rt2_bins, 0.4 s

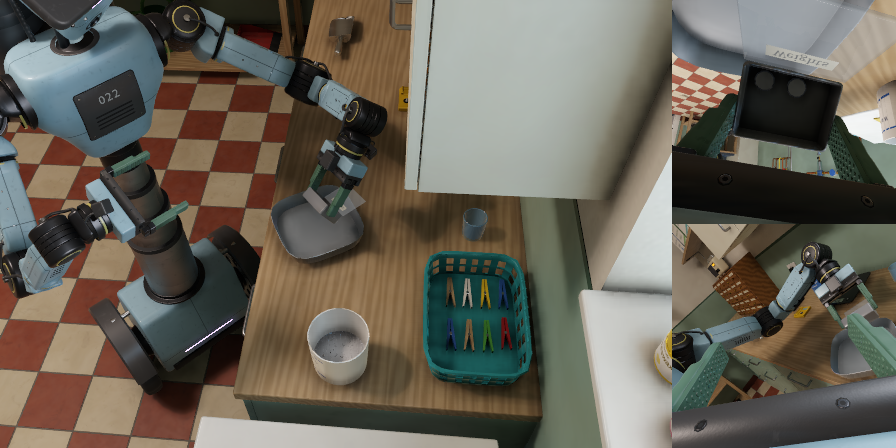R 422 -43 347, -7 100 -7, 91 3 -40, 110. L 502 254 136, 3 -65 -76, 98 -12 15, 79. Camera 1263 -272 1207, -50 37 -78, 63 77 -4

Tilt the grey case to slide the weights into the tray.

0 128 128 128 128 128 128 0 115 102 132 82 150 155 77
